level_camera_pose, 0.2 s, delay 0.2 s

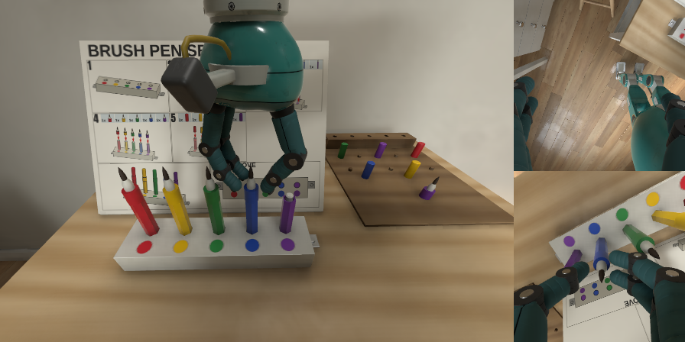R -5 141 175, 1 100 -1, -92 2 38, 20, tips 0 -19 146, 12 18 146, -12 18 146. L -410 -141 -46, 0 100 0, 91 -1 41, 126, tips 0 75 145, 12 -74 147, -12 -74 147. Base. Head -24 37. Camera 277, 0 60 80, 100 0 0
R499535294501600499408502538020t500500500i500500500m500500500 L397465239500600500591499541126t500500500i500500500m500500500 B500500500 E500500

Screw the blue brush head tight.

R499535294501600500413501451020
